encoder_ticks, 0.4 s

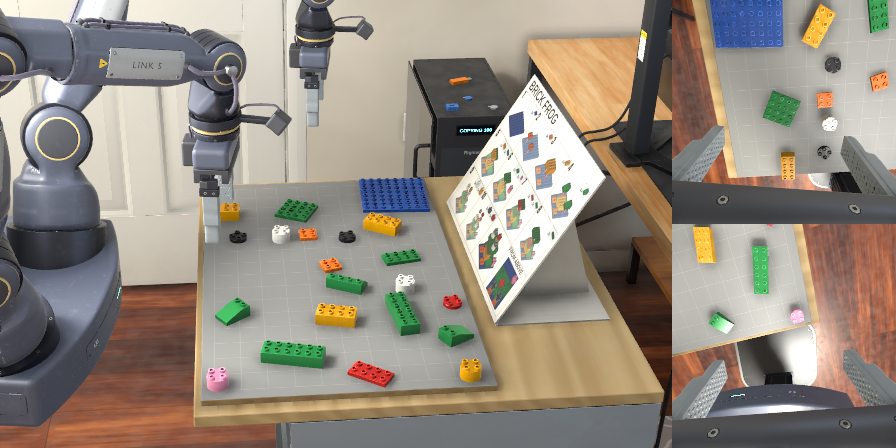R joints -32 16 2 101 -18 75 40, 371 -73 287, 0 0 -100, 0 -100 0, 110. L joints 20 22 -2 79 -19 73 -17, 466 435 232, 0 0 -100, 0 -100 0, 110. Torso joints 467. Base. Camera 604 -1420 1031, -5 87 -49, 100 6 1
1687,2226,2070,3199,1846,2905,2504,110,2272,2295,2029,2943,1834,2879,1858,110,467,0,0,2048

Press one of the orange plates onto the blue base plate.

1683,2223,2072,3203,1846,2906,2508,110,2274,2289,2028,2949,1835,2877,1855,110,467,68,-23,1976
